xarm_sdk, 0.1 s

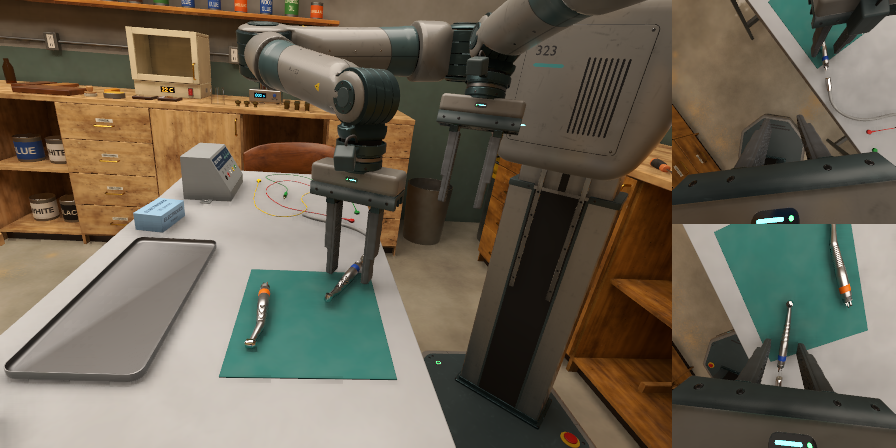R 519 -157 23, 0 0 -100, 29 -96 0, 48. L 323 -82 122, 24 7 -97, 29 -96 0, 48. Camera 935 161 319, -70 -60 -39, -67 74 7
right.set_servo_cartesian([518.6, -157.4, 23.0, -179.8, -0.1, 16.8])
right.set_gripper_position(319)
left.set_servo_cartesian([323.3, -82.4, 121.8, -180.0, -14.6, 16.7])
left.set_gripper_position(318)

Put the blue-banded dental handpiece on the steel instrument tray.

right.set_servo_cartesian([518.9, -157.9, 15.1, -179.8, -0.2, 16.9])
left.set_servo_cartesian([323.0, -82.5, 121.8, -180.0, -14.6, 16.7])
